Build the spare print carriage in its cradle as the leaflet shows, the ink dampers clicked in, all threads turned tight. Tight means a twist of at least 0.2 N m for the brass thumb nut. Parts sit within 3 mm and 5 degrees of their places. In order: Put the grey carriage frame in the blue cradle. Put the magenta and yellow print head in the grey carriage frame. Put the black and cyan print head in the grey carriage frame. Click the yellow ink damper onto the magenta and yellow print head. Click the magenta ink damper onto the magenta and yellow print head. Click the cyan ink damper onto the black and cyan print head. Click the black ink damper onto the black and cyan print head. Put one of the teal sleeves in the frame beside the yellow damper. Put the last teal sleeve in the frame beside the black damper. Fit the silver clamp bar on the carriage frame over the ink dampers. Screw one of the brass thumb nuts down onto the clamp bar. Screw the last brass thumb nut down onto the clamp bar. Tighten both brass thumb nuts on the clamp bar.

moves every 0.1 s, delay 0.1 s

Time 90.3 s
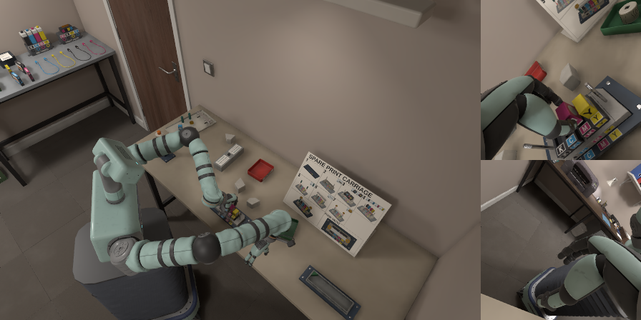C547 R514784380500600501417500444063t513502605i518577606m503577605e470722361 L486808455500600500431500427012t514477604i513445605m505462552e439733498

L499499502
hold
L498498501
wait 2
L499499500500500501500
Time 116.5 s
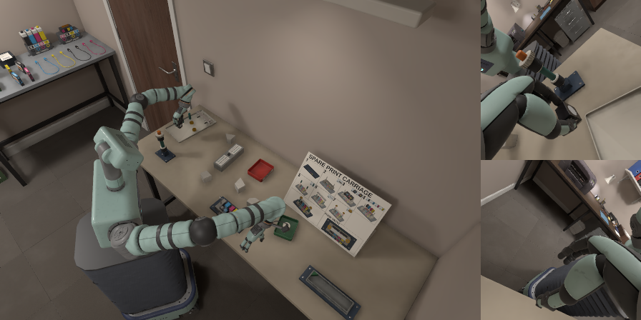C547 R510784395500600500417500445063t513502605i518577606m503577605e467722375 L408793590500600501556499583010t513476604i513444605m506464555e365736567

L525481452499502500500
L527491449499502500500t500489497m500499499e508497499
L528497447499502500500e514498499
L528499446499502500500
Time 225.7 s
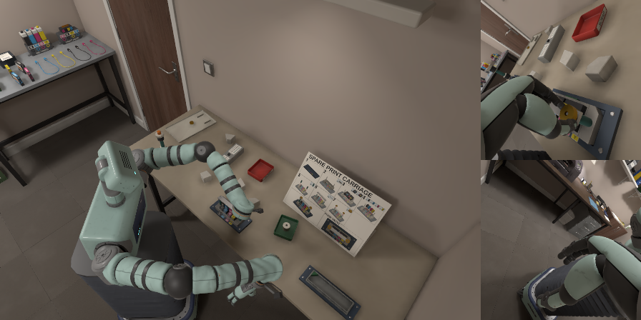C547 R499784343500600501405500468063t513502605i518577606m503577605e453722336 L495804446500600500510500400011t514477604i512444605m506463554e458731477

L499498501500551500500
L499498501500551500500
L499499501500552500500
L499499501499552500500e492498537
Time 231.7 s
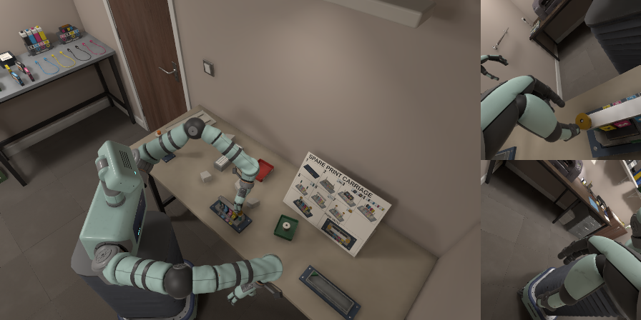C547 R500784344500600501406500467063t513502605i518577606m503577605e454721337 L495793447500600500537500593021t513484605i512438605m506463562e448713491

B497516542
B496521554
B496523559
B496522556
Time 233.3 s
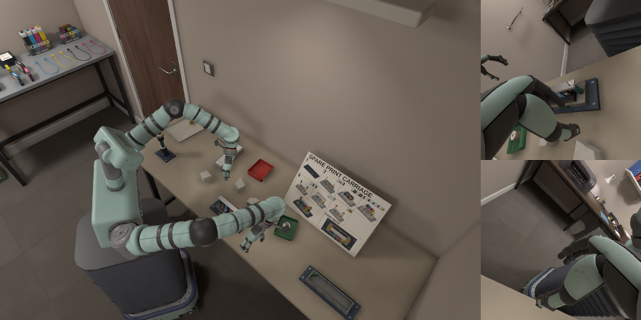C547 R510784394500600501417500445063t513502605i518577606m503577605e467721375 L480793492500600500513500599021t513484605i512438605m506463562e423713523

hold
L499499499499498500500
L500498494497494500500
L503498488493489501500
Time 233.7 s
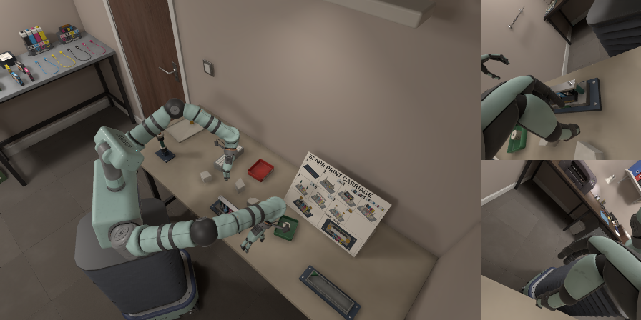C547 R510784394500600501417500445063t513502605i518577606m503577605e467721375 L480793491500600498508502600021t513484605i512438605m506463562e423712523

L505497482489482502500
L508495478486476504500e498509513
L511492477483471507500e497512517
L514489479481465509500e496513519
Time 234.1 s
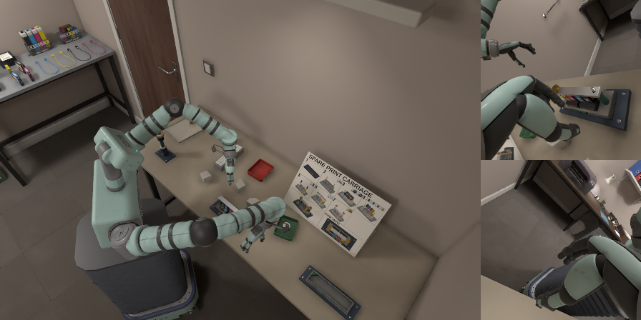C547 R510784394500600501417500445063t513502605i518577606m503577605e467721375 L484792481497597477473521594021t513484605i512438605m506463562e422715528

L520489491483462508500e493511520
L526491510489461504500e491508519
L530492527494460501500e489505518
L528495539495458502500e488507519
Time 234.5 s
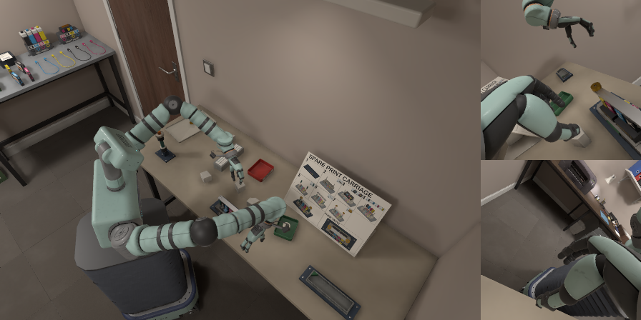C547 R510784394500600501417500445063t513502605i518577606m503577605e467721375 L496788483509592461425532558021t513484605i512438605m506463562e417718536

L524496548496456503500
L516499556497454504500
L506500561497453506500
L495502564497453508500
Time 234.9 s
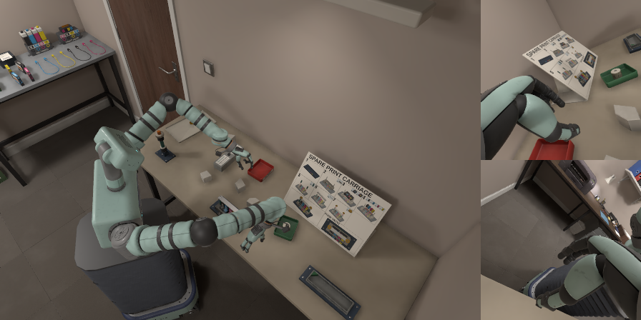C547 R510784395500600501417500445063t513502605i518577606m503577605e467722375 L504788507527591468404526494021t513484605i512438605m506463562e410720545

L484504565497453509500e484506516
L474506563498453510500e483507516
L464507559499455511500e484505513
L456507554499458511500e485504511
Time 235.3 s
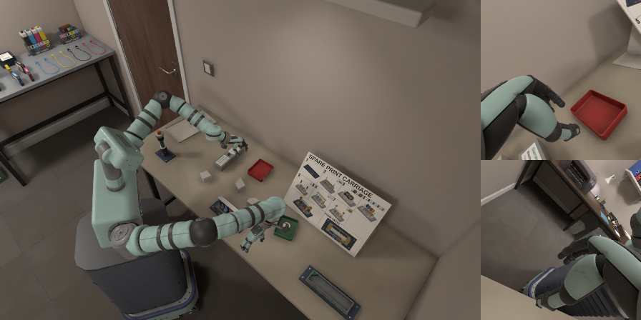C547 R510784395500600501417500445063t513502605i518577606m503577605e467722375 L494791535530594485428512432021t513484605i512438605m506463562e401722552

L450506548500460512500e484504511
L447504539500462513500e486504509
L447502530500466513500e488503507
L449501523500470512500e489503506
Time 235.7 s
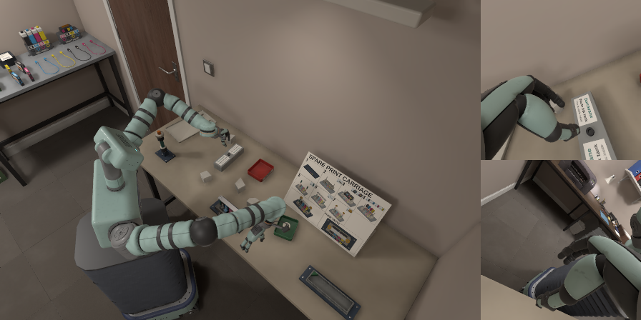C547 R510784395500600500417500445063t513502605i518577606m503577605e467722375 L472794554518598497475501403021t513484605i512438605m506463562e393723557

L453500517500473511500e490502505
L459498512500477510500e492502504
L466497507500481508500e495503503
L473498504500485507500
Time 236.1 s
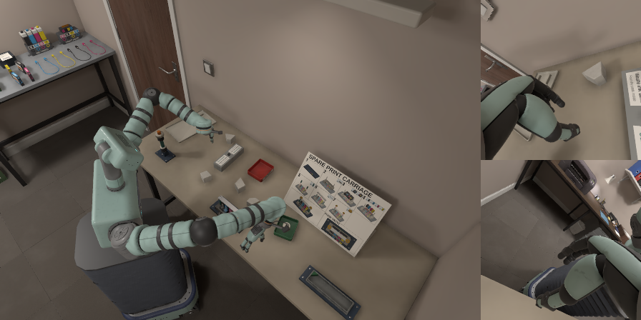C547 R510784395500600500417500445063t513502605i518577606m503577605e467722375 L453794560505600500510499401021t513484605i512438605m506463562e387724560

L481498502500490505500
L489497501500494503500
L495498500
hold
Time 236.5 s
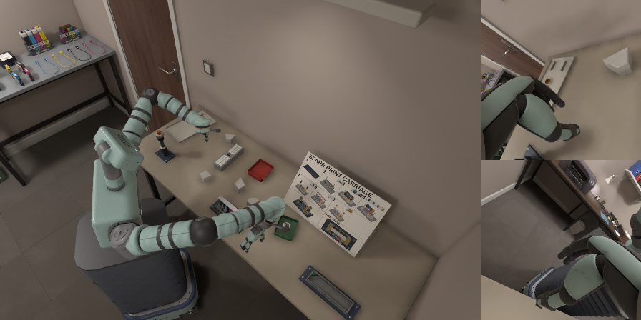C547 R510784395500600500417500445063t513502605i518577606m503577605e467722375 L448793560500600500520500402021t513484605i512438605m506463562e386723560

hold
L494501510500497500500t499501500i500498500
L488504522500493500500
L483507532500490500500
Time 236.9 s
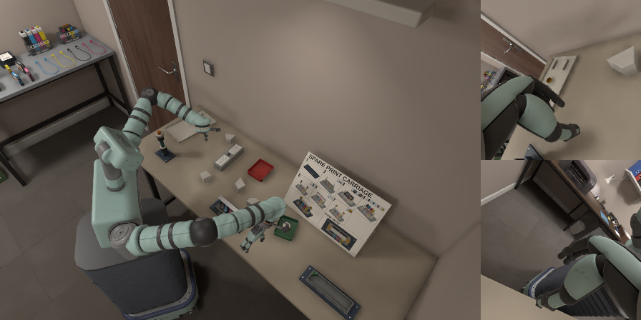C547 R510784394500600501417500445063t513502605i518577606m503577605e467722375 L446795565500600500525500403022t513485605i512436605m506463562e384724561

L480509540500487500500t500501500
L478511544501486500500
L477511546501485500500
L477511547501485500500
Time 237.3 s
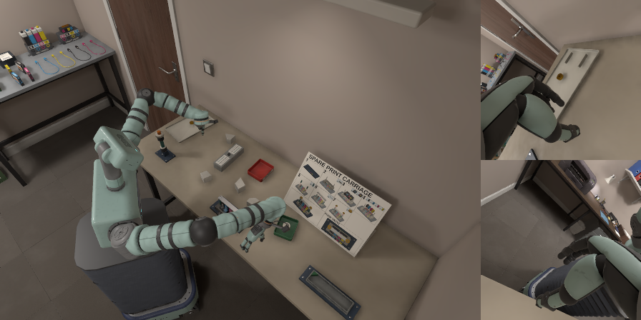C547 R510784395500600500417500445063t513502605i518577606m503577605e467722375 L437800585500600499545500411023t512485605i512436605m506463562e378728564

L476511547501485500500
L476511546501485500500
L477511546501485500500
L477512546501485499500
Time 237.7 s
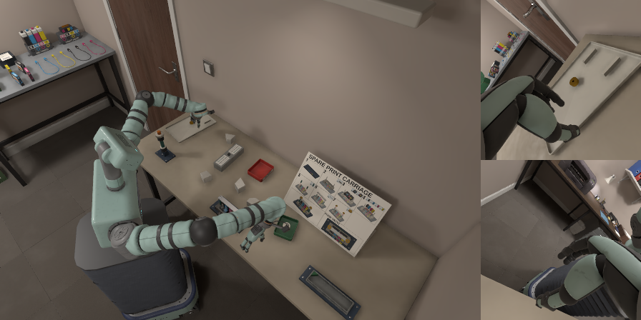C547 R510784395500600500417500445063t513502605i518577606m503577605e467722375 L426806606499600499565500424023t513485605i512436605m506463562e376733566

L478513545501486499500
L480515542501486500500
L483518536501487500500
L488519523501491500500
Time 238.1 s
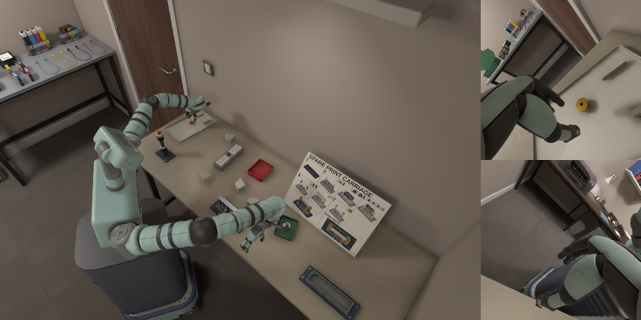C547 R510784395500600500417500445063t513502605i518577606m503577605e467722375 L418814625500600499580500440024t513485605i512436605m506463562e383742566

L494517511501494500500
L497510503501496500500
hold
hold
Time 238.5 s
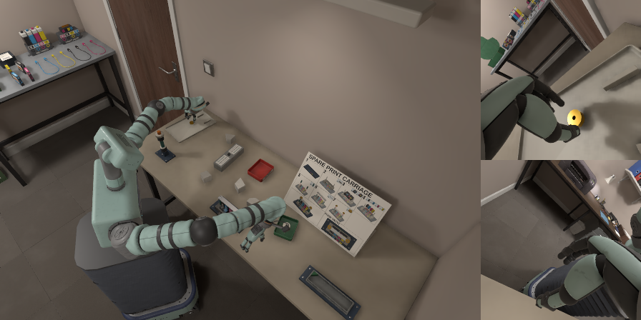C547 R510784395500600500417500445063t513502605i518577606m503577605e467722375 L416819629500600500584500446024t513485605i512436605m506463562e386747566

hold
hold
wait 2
L500497498
hold
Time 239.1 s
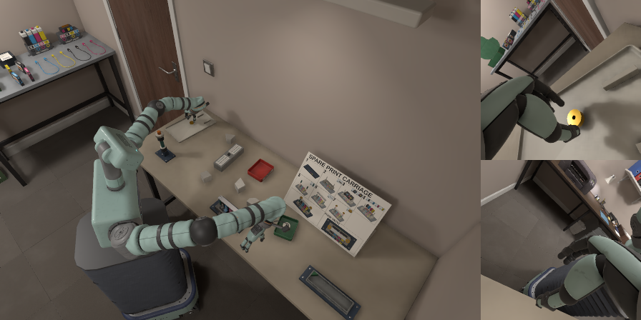C547 R510784395500600500417500445063t513502605i518577606m503577605e467722375 L416819628500600500584500445024t513485605i512436605m506463562e386747566

hold
hold
L499504499
L499510498
L499510498
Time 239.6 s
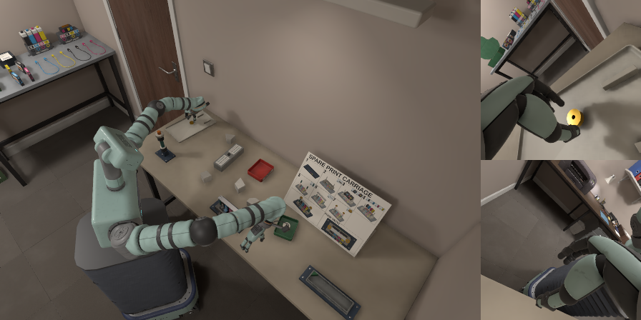C547 R510784395500600500417500445063t513502605i518577606m503577605e467722375 L416821628500600500584500445024t513485605i512436605m506463562e387749566

L499508499
hold
L499499498
hold
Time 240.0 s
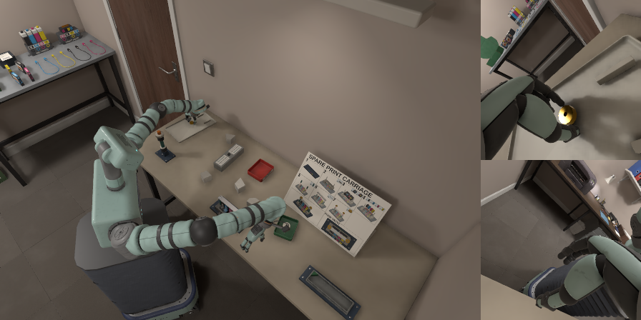C547 R510784395500600500417500445063t513502605i518577606m503577605e467722375 L416824628500600500584500445024t513485605i512436605m506463562e388750566

hold
Lt500497500i500502500
Lt500495500i500505500
Lt500495500
Lt500495500i500505500
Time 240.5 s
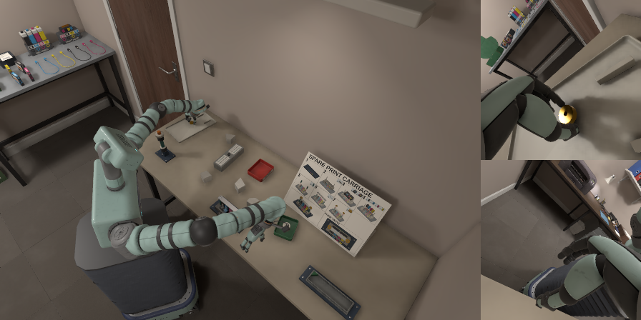C547 R510784395500600500417500445063t513502605i518577606m503577605e467722375 L416824628500600500584500445018t513481605i512440605m506463562e388750566

Lt500496500i500505500
Lt500496500i500505500
Lt500499500i500501500
Lt500495499i501505499m500500499
Lt501490497i502509497m500500497
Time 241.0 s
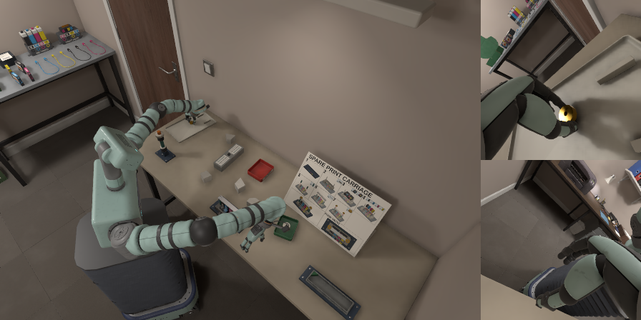C547 R510784395500600500417500445063t513502605i518577606m503577605e467722375 L416824628500600500584500445014t513479605i512442606m506463562e388750566

Lt501488497i502512497
L499496498m500500497
L499484498500495499500t501492498i501508498m500500497
L500471497500489499500t500495499i500504499
